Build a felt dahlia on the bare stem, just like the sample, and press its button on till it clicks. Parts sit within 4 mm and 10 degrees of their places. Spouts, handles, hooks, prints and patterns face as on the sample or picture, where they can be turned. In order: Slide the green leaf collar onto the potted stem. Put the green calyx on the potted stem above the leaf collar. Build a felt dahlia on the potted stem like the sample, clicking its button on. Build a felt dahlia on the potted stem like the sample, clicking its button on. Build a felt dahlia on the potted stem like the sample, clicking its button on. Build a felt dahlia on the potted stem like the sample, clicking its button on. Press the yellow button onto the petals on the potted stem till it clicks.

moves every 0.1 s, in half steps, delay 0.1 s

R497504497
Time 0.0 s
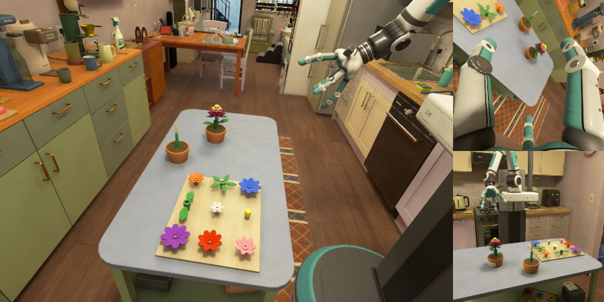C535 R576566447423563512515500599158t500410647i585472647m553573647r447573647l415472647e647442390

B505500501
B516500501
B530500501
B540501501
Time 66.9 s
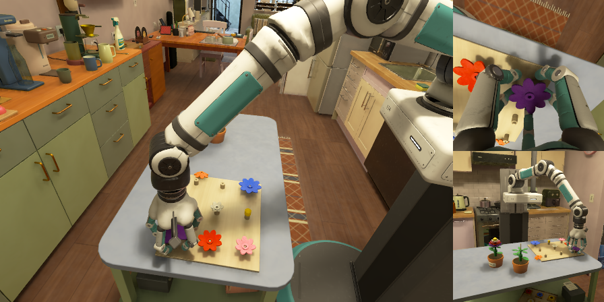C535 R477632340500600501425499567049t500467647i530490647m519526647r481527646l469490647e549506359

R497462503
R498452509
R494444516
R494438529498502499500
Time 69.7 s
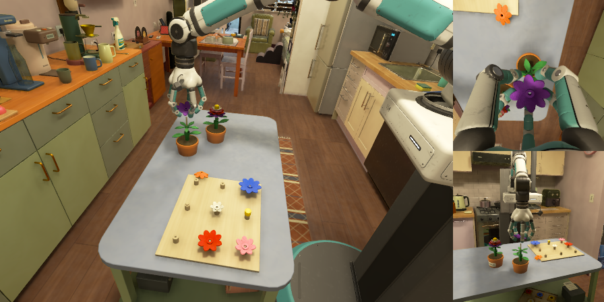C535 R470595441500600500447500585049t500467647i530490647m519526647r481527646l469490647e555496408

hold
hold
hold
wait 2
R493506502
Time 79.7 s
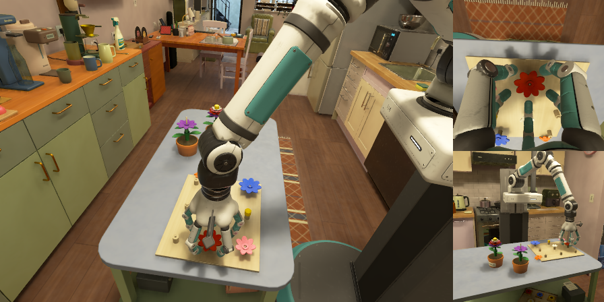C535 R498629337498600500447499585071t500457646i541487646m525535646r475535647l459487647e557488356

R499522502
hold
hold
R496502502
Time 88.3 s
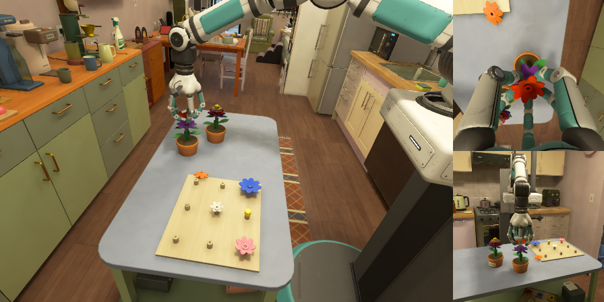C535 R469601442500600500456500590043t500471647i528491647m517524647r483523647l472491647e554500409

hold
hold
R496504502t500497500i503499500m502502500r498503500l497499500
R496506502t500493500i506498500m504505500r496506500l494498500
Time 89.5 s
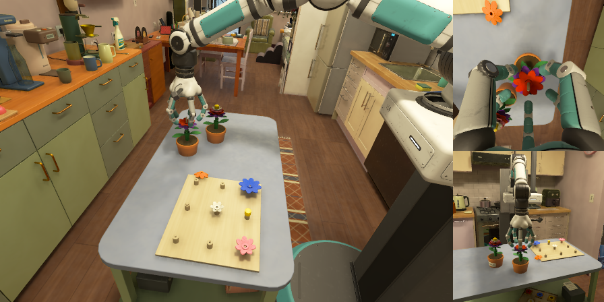C535 R469603442500600500456500590070t500457647i541487647m525535647r475535647l459487647e554500409

hold
hold
hold
R498500496t500502500i498501500m498498500r501499500l502501500
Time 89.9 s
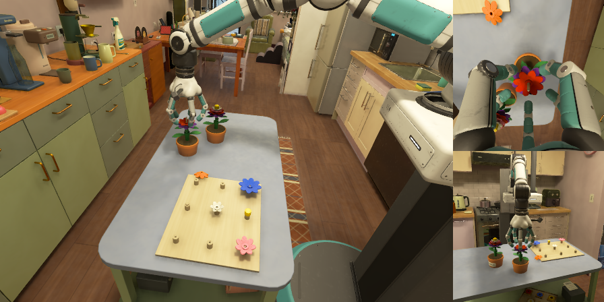C535 R470603441500600500456500590070t500457647i541487647m525535647r475535647l459487647e554500409

R500494490t500506500i495502500m497496500r503496500l505502500
R507486479
R514484470500498500500t500502499i497501499m498497499r502498499l503501499
R519480461499498502500t500505499i492503498m495493498r505493498l508502498
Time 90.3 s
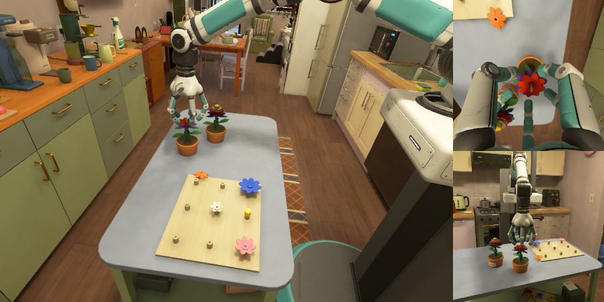C535 R471600438499600500455500590061t500462647i537488647m523531647r477532647l463488647e555497408

R522482451t500501500i499500500m499499500r501499500l501500500
R527486442499498502500
R529490436499498502500
R533496429499498502500t500499500
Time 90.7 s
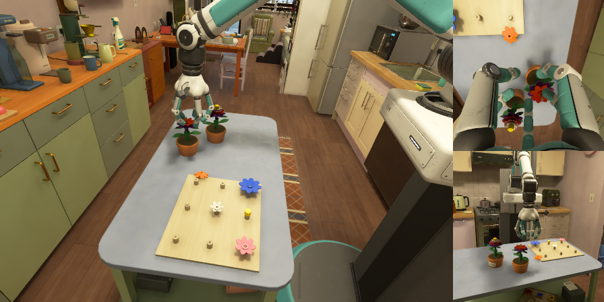C535 R478596424497600500454499589057t500463647i535489647m521529647r478530646l465489646e560482400

R537502424499498502500m501501500
R539504418497498503500
R541502415
R544502412499500502500
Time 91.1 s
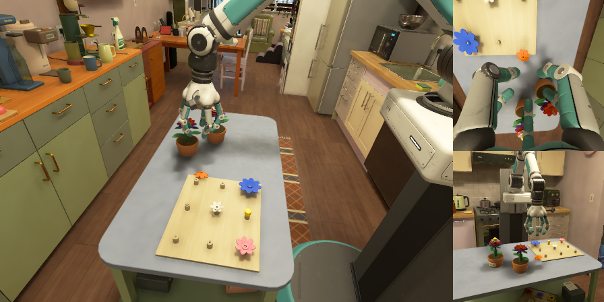C535 R487595406495600499453499588059t500463646i535488647m522530647r478530646l465488646e566472392

R544504409497498503500
R545504407
R546504409497498500500
R545508407497498503500
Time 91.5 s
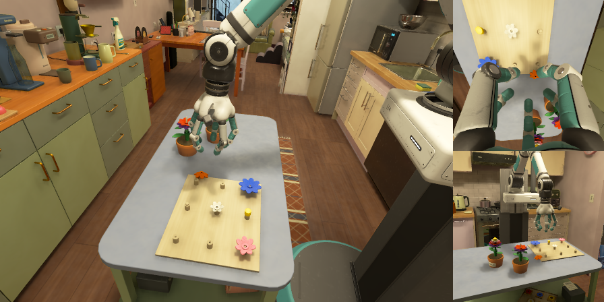C535 R497596385493600498452498588059t500463646i535488647m522530647r478530646l465488646e572464383

R544512409
R544520412497498503500
R543530413
R542536418497498500500
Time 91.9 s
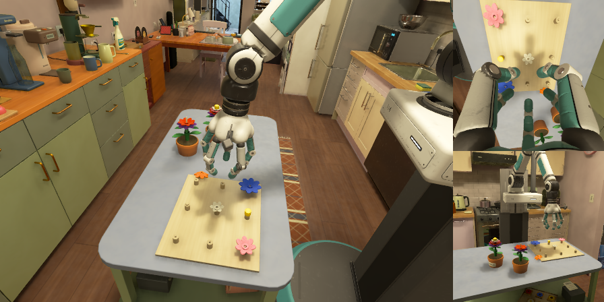C535 R507599364490600497451498587059t500463646i535488647m522530647r478530646l465488646e575461373

R539540421496498502500
R536542428497498503500
R533544434
R528544440499498502500
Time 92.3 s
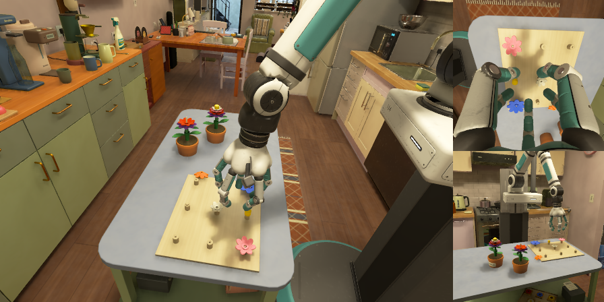C535 R514607349489599496450498587059t500463646i535488647m522530647r478530646l465488646e575462367

R526542446497500503500
R521538458
R517532467
R511524478497498500500
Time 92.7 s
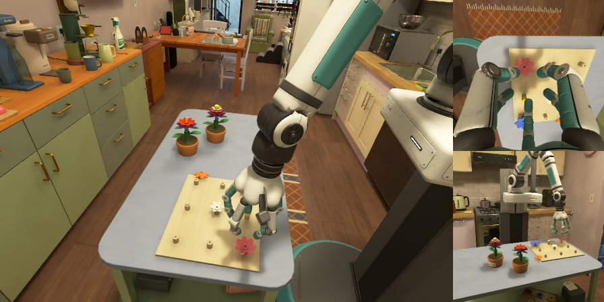C535 R519615338487599496450497587059t500463646i535488647m522530647r478530646l465488646e573466359

R506516487
R501508496
R498504499500500500500
hold
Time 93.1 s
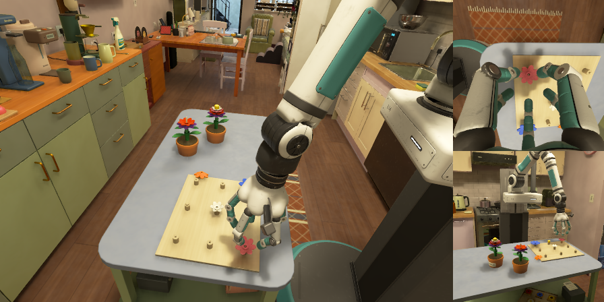C535 R521618335487599495449498586059t500463646i535488647m522530647r478530646l465488646e572468357

R497502503
hold
hold
R499502504
hold
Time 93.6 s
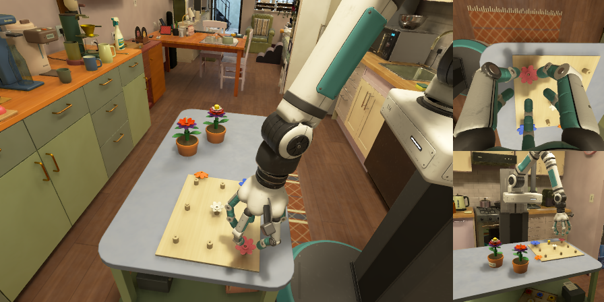C535 R521617335487599495449498586059t500463646i535488647m522530647r478530646l465488646e572468357

hold
hold
R496508502501498498500
R496516502502496494500
R493528499505496491500
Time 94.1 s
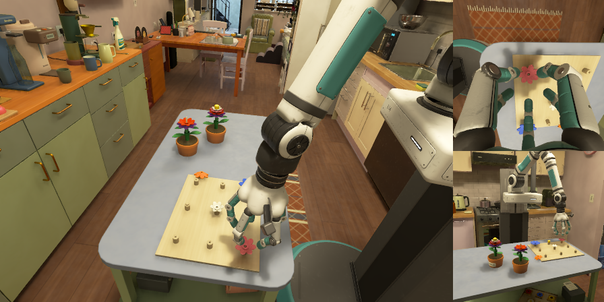C535 R521618335487599495449498586059t500463646i535488647m522530647r478530646l465488646e572468356

R490536500503496490500
R491542498505494488500
R490544500505494488500
R491542498504494493500
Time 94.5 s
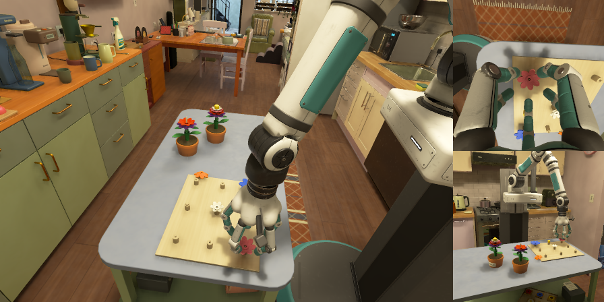C535 R520625335495600498446499584059t500463646i535488647m522530647r478530646l465488646e567475354

R494538501502496494500
R497530500
R496520502
R497510503
